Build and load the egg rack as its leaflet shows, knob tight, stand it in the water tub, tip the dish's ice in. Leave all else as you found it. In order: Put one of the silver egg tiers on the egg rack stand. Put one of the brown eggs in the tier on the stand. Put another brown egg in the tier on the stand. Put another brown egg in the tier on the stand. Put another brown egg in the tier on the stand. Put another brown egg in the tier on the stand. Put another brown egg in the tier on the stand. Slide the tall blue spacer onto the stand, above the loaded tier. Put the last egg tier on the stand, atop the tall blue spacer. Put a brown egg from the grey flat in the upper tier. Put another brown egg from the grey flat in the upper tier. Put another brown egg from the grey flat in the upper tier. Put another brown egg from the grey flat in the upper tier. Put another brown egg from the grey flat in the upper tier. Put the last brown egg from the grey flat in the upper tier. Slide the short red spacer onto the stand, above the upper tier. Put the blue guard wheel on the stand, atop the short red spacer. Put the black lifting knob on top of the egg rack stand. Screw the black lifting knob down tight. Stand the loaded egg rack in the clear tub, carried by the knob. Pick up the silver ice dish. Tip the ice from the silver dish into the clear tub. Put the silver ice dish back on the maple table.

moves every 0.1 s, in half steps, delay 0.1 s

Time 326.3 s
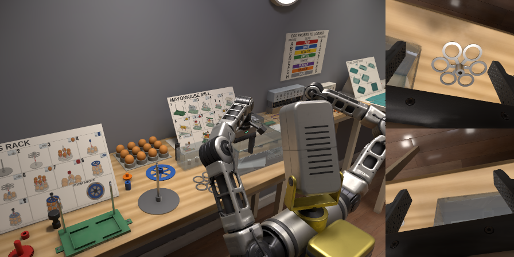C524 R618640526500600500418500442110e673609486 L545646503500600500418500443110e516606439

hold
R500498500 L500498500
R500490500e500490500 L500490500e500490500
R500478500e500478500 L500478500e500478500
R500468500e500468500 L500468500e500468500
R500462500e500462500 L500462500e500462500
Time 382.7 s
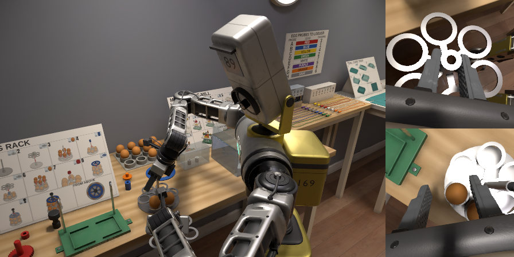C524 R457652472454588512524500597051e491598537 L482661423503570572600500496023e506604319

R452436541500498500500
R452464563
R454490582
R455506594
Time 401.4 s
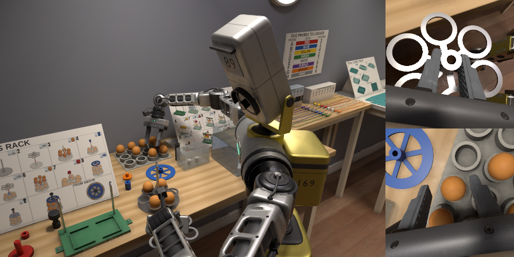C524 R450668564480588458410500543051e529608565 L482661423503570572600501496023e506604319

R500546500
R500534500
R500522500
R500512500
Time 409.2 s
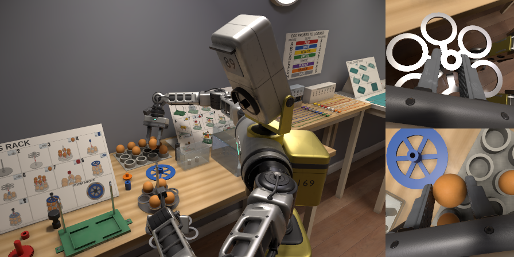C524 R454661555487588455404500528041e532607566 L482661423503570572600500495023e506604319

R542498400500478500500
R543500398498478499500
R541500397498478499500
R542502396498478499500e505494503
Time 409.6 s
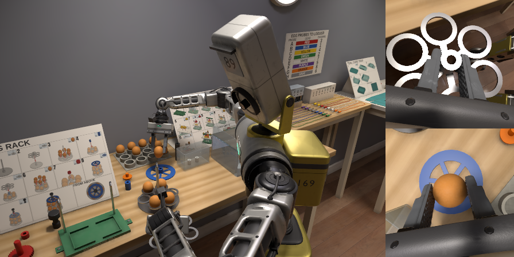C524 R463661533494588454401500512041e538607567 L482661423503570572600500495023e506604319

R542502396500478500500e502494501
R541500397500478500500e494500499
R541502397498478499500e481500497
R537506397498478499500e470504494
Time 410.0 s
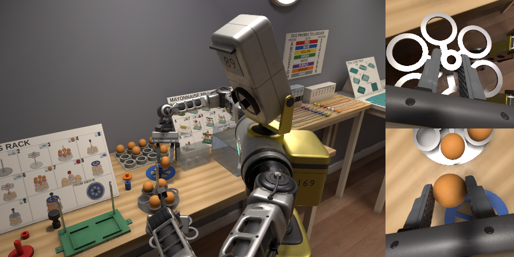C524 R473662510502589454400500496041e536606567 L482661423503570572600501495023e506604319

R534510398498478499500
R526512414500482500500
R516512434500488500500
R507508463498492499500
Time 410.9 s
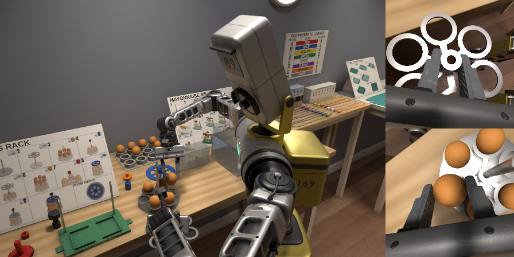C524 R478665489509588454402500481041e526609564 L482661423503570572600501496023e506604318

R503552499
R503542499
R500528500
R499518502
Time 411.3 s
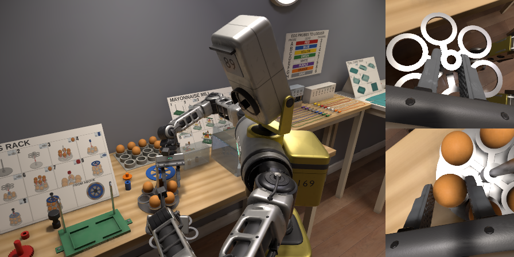C524 R479675489509588454402500481041e525612563 L482661423503570572600500496023e506604318

R500510500
R500504500500500500510
R500500500
hold
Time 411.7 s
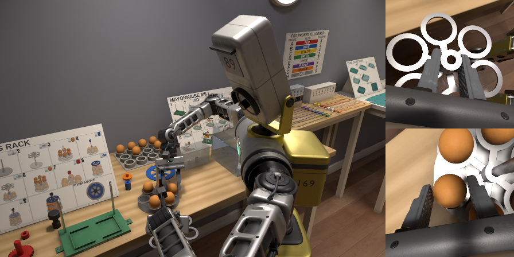C524 R479677489509588454402500481051e525612563 L482661423503570572600501496023e506604318

hold
R500464500
R498434504500502500500
R492436516502508501500
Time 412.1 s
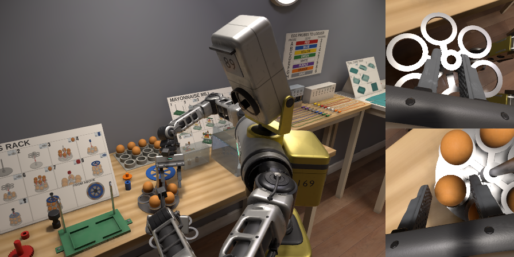C524 R478670490509588454402500482051e526610564 L482661423503570572600500495023e506604318

R482458531500514500500
R465480556500524500500
R450494576500532500500
R445500586500536500500
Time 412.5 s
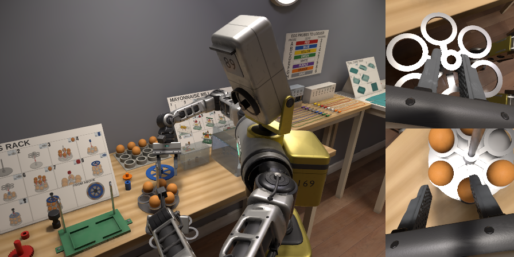C524 R471664501501588453400500499051e531608566 L482661423503570572600500495023e506604318

R443502590500538500500e521492506
R443502590500540500500e513488505
R443502590500540500500
R443500590500538500500
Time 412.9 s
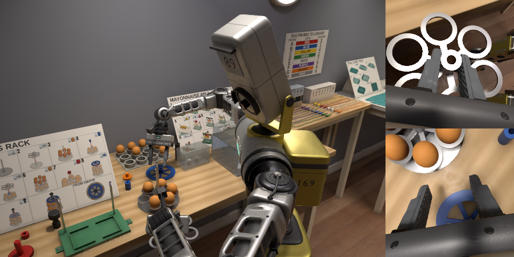C524 R459664521487588454404501528051e534606567 L482661423503570572600501496023e506604319

R443500590502538501500
R443502590502538501500
R442502592502540501500
R444502593500540500500
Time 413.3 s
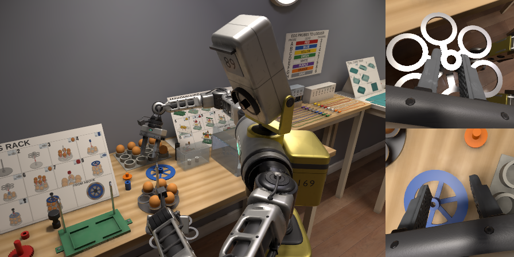C524 R446664541475588461416500555051e532607566 L482661423503570572600501496023e506604319

R445500591500538500500
R444500593502538501500
R445500591502538501500
R453500579502534501500
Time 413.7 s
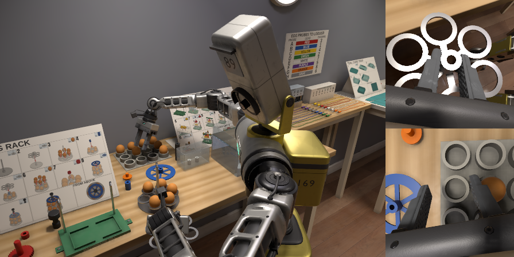C524 R434665561465588469435501576051e524608563 L482661423503570572600501496023e506604319

R462500561502526501500
R478500534502516501500
hold
R497500501
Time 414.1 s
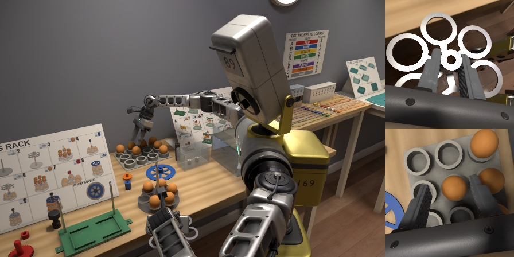C524 R429665570461588475446500584051e519609561 L482661423503570572600501496023e506604319

hold
hold
R501522498
R500544500
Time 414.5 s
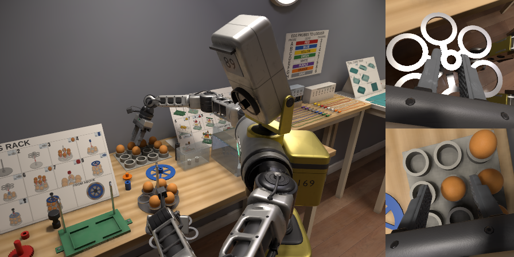C524 R429666570461588475446500584051e518610561 L482661423503570572600501496023e506604319

R499552502
R499546502
R500534500
R500522500
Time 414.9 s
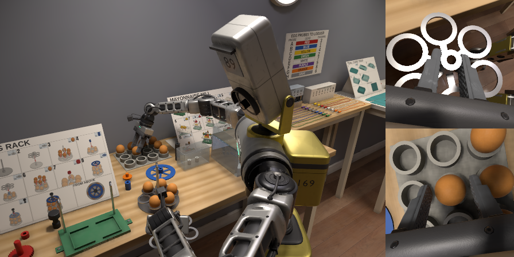C524 R429676570461588475446500584051e517614559 L482661423503570572600500496023e506604319

R500510500
R500504500
hold
R502500501500500500496
hold
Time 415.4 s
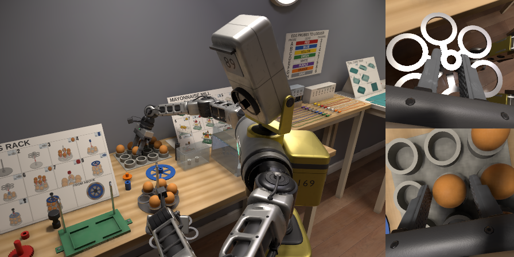C524 R429678570461588475446500584051e517614559 L482661423503570572600500496023e506604319

R500500500500500500496
hold
R500500500500500500496
hold
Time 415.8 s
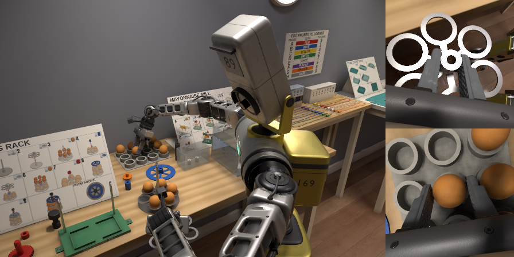C524 R429678570461588475446500584043e517614559 L482661423503570572600500496023e506604319

R500500500500500500496
hold
R500500500500500500496
R500500500500500500505
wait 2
R500462500
R501426498
R503420490500496500500
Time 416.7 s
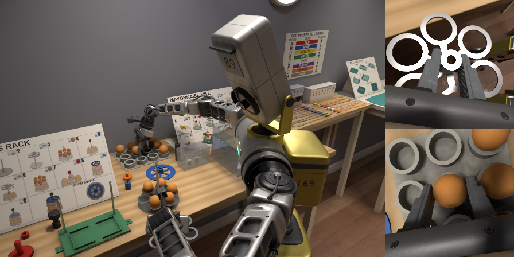C524 R429672570460588475446500584042e518611560 L482661423503570572600500495023e506604319

R506438476500488500500e507472508
R510462454500478500500e510482507
R516482429498470499500e515490505
R520494416498464499500
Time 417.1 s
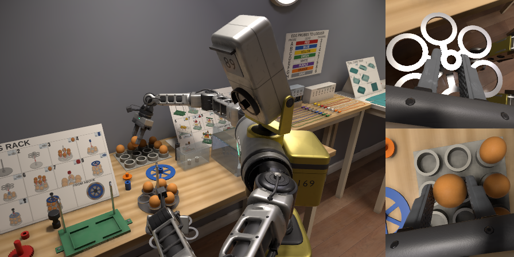C524 R430661562464588471436500577042e521607562 L482661423503570572600500495023e506604319

R519496413500462500500
R521496414500462500500
R521494414498462499500
R521494414498462499500
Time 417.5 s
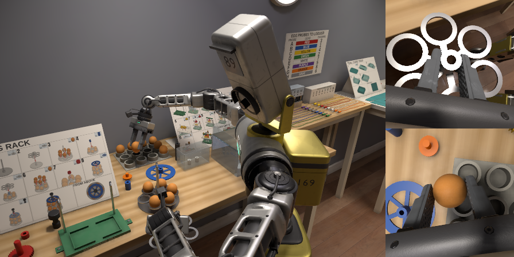C524 R435660543474589462417500556042e521607562 L482661423503570572600500495023e506604319

R521496414500462500500
R522496413500460500500
R522494413498460499500
R521494414498462499500
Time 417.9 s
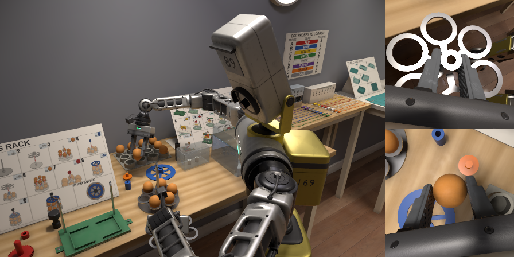C524 R440659524486589456404500529042e518607560 L482661423503570572600500495023e506604319

R520496416500462500500e471494485
R522498417500462500500
R522500417500462500500
R523504420498462499500
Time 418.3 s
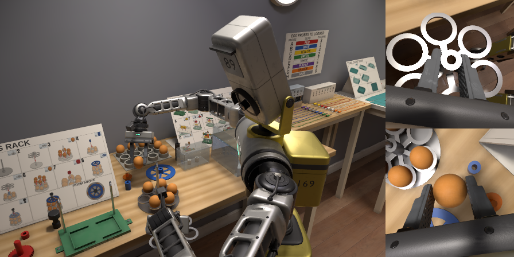C524 R445658506500588453400500501042e511607557 L482661423503570572600501496023e506604318

R525510421498462499500
R524516422500464500500
R525520425500464500500
R523522433500466500500
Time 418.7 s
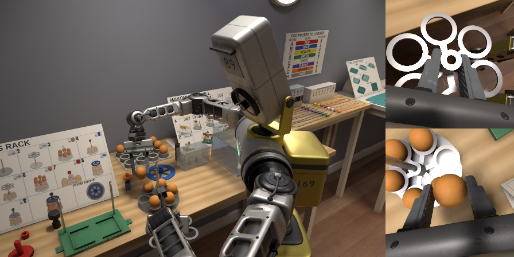C524 R450661488513588455404500472042e503609550 L482661423503570572600501496023e506604318

R521520446499472502500
R512512468499484502500
R504504488
hold
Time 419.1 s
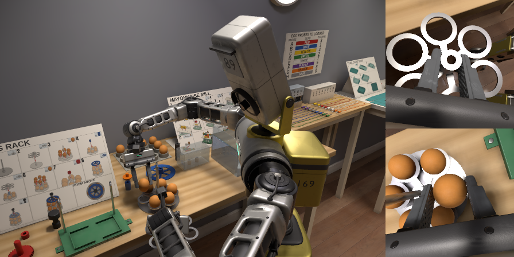C524 R453664479520588458410500456042e499611546 L482661423503570572600500495023e506604318

hold
R500524500
R500546500
R500550500
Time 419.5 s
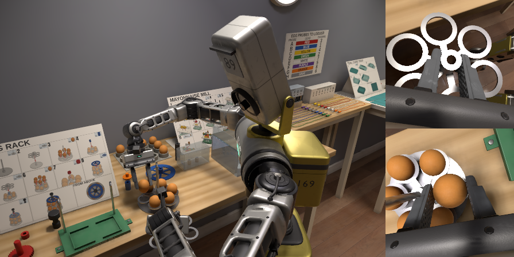C524 R453668479520588458410500456042e499613546 L482661423503570572600501495023e506604318

R499542502
R500530500
R500518500500500500500e497500496
R500508500
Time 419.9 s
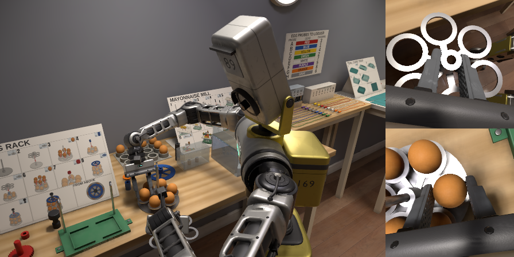C524 R453676479520588458410500457042e499616545 L482661423503570572600500496023e506604318

R500502500500500500510
R500502500500500500509
hold
hold
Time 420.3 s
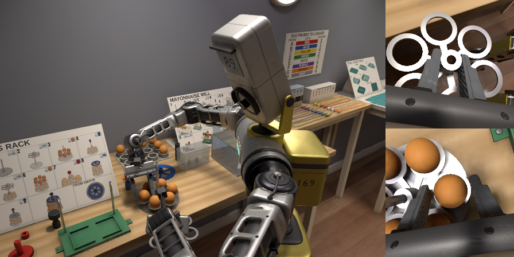C524 R453677479520588458410500456051e499616545 L482661423503570572600500495023e506604319

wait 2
R500464500
R499430502500502500500
R495422511498514499500
R490434520496524500500
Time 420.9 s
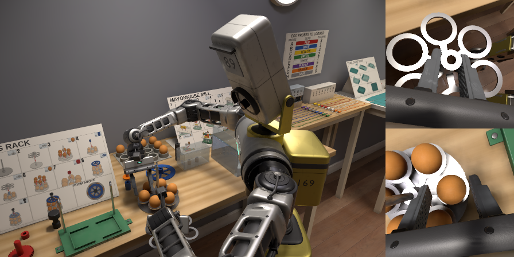C524 R453667479519588457409500458051e500611547 L482661423503570572600501495023e506604319

R485454529494532499500
R484472532493536501496
R481492533493536501500
R479504532494536499496
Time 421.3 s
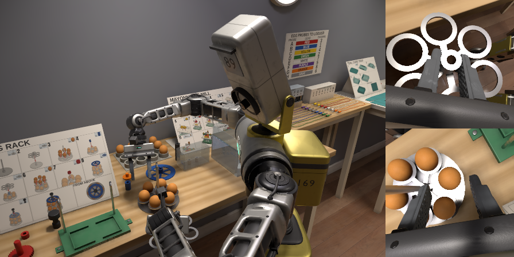C524 R450658485507586450402498482047e507609553 L482661423503570572600500495023e506604319

R476516535496536500500
R475522536495536502496
R476524537493536501500
R476522537493536501500
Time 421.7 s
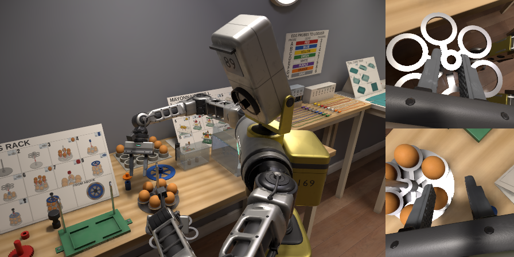C524 R444662493493584446400498509040e512611557 L482661423503570572600500496023e506604319

R475524536495536502500
R475524536495534502500
R476524537494534499500
R476522539493536501500e520500510
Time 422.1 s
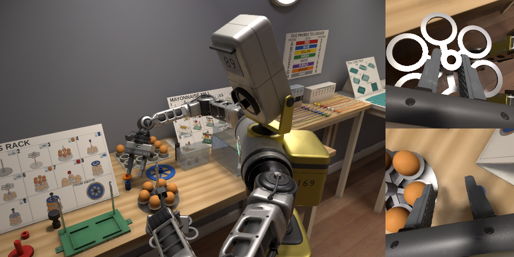C524 R439667501478581446407498536040e517613560 L482661423503570572600500496023e506604319

R477522536495534502500e516500508
R479518532496530500500e511500505
R487512520497518501500
hold
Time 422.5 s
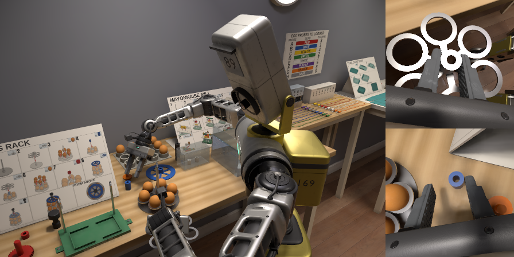C524 R434672508465579449418500557040e520613561 L482661423503570572600500496023e506604319

hold
hold
R493530487
R483556476
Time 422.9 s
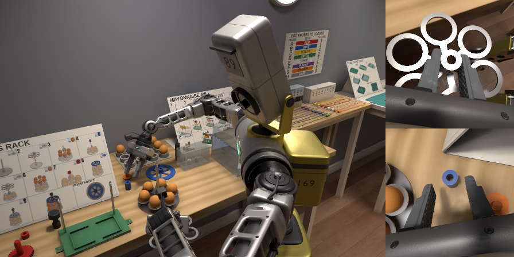C524 R434672508464578449418500557040e519614560 L482661423503570572600501495023e506604319

R483554476
R489536483
R496518491
R499506497
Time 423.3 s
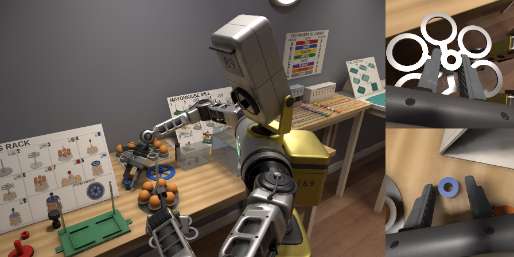C524 R431683504465579449418500557040e514618557 L482661423503570572600501496023e506604319

hold
R501500503501502498460
hold
R500498500500500500500
